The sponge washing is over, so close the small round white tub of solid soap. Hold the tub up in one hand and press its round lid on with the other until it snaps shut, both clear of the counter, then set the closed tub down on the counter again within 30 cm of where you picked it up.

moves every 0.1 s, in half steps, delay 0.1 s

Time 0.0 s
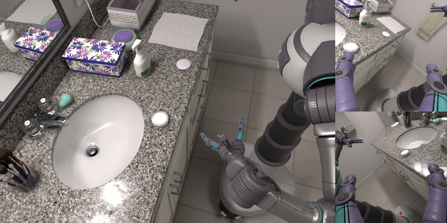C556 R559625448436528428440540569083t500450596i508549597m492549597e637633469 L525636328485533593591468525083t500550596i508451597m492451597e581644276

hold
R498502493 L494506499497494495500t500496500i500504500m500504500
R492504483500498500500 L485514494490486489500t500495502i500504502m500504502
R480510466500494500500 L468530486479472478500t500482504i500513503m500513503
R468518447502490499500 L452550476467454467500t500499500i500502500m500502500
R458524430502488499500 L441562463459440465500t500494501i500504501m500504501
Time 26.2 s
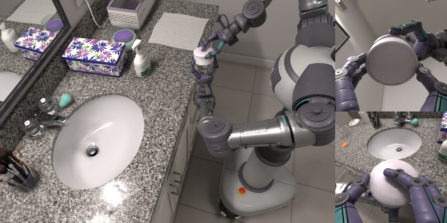C556 R520634396418550472478518596036t500469596i508497593m492537597e587587446 L519642395493404526599498517053t500533596i508469597m492469597e526658335

R503510497499500504500t500506499i500503501m500487500
R503510497
R500512498t500508499i500501501m500485500
R500512498t500510499i500500501m500483500
R501514496t500512499i500499500m500482500
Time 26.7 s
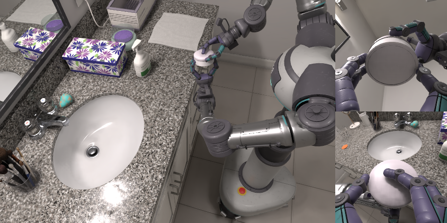C556 R520637396416547472478518596036t500469596i508497593m492536596e584590448 L519643395493404526599498517053t500533596i508469597m492469597e527659335

R503514497t500515499i500499500m500481500
R503514497t500516498i500498499m500480499
R501514496500500498500t500518498i500497499m500479499
hold
Rt500518497
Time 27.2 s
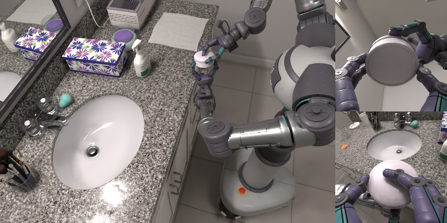C556 R520638395416546473479518596036t500469596i508496592m492536597e583591448 L520643395493404526598498517053t500533596i508469596m492470596e527659335

hold
R500508498
R500504500
R500498502
R500492502
R500492502
R500494502
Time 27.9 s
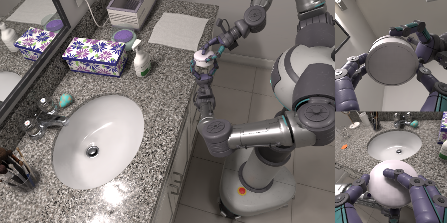C556 R520637396416547473479518596035t500469596i508496593m492536597e584590448 L519643395493404526599498517053t500533596i508469596m492470597e527659335

hold
Rt500514499i500500499m500481499
Rt500508500i500504502m500485500
Rt500506500i500506503m500487500
Rt500506500i500504502m500490500
Rt500503500i500499499m500496500
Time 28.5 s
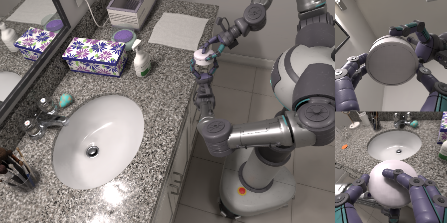C556 R520636396416547472479518596036t500468596i508497593m492536597e585589448 L519642395493404526599498517053t500533596i508469596m492470597e526658335

Rt500501500i500497498m500501500
Rt500501500
Rt500499500i500499499m500501500
Ri500501500m500501500
Rt500498500i500503500m500503500
Rt500494500i500510502m500506500
Rt500492500i500520504m500509500
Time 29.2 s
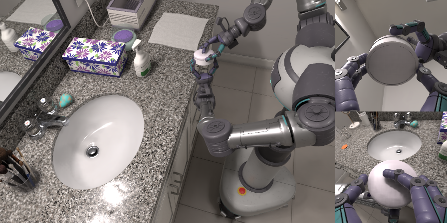C556 R520636396416547472479518596041t500466596i508497592m492540597e585589448 L519642395493404526599498517053t500534596i508469596m492470597e526658335

Rt500490500i500526504m500509500
Rt500492500i500527503
Ri500523501
Rt500499500i500519500
Rt500502500i500514500
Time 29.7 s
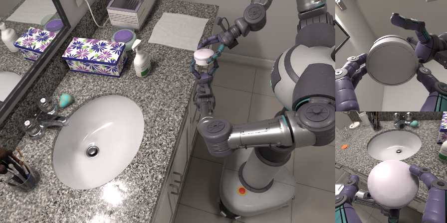C556 R520636396416547472479518596074t500454596i508530597m492550596e585589448 L519642395493404526599498517053t500534596i508469596m492470597e526658335

Rt500503500m500499500
Rt500503500
Rm500498500
Rm500498500
R502502500499500496500m500497500
R502506500496502491500m500497500
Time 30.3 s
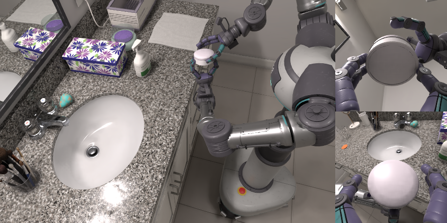C556 R520636396416547472479518596074t500458596i508541597m492547597e585589448 L519642395493404526599498517053t500534596i508469596m492470597e526658335

R502508500495502488500m500497500
R502510500493502486500
R502510500493502486500m500498500
R502508500495502488500m500498500
R502504500496502491500m500498500
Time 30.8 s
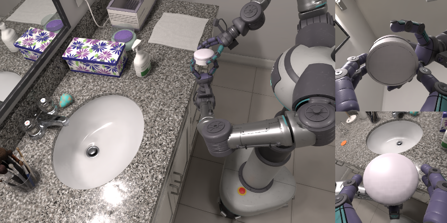C556 R520639396422555471483525595072t500458596i508541597m492543597e585588446 L519642395493404526599498517053t500534596i508469596m492470597e526658335

hold
R500500500
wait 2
Rt500501500i500499500m500499500
Rt500504500i500496500m500495500
Rt500504500
Rt500504500i500496500m500495500
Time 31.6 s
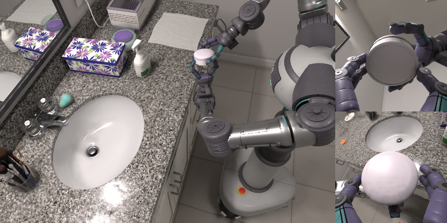C556 R520639396423557471484527595067t500460596i508539597m492539597e586588446 L519642395493404526599498517053t500534596i508469596m492470597e526658335

Rt500503500i500495500m500495500
Rm500495500
Rt500502500i500495500m500495500
Rt500500501i500495500m500495500
Ri500499500m500499500
